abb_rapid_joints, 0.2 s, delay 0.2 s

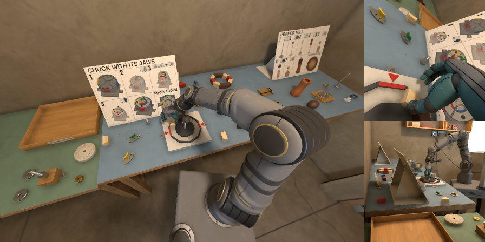R joints 23 12 52 115 32 38 -74, 385 254 914, 0 0 -100, 21 98 0, 45, tips 12 10 105, 18 68 106, 4 68 106. Torso joints 467. Base. Camera 12 165 1430, 59 5 -81, 8 -100 0
MoveAbsJ [22.9,12.1,51.5,115.2,32.4,37.6,-74.3], vmax, fine, tool0;
g_MoveTo 45.3;
Set_thumb [12.3,10.2,104.6];
Set_index [18.0,68.4,105.8];
Set_middle [3.8,67.9,105.9];
Set_torso [466.7];
Set_base [0.0,0.0,0.0];

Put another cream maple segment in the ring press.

MoveAbsJ [0.9,19.6,50.3,105.2,15.9,33.6,-60.1], vmax, fine, tool0;
g_MoveTo 45.5;
Set_thumb [12.5,10.4,104.6];
Set_index [17.2,68.7,105.7];
Set_middle [3.8,68.0,105.9];
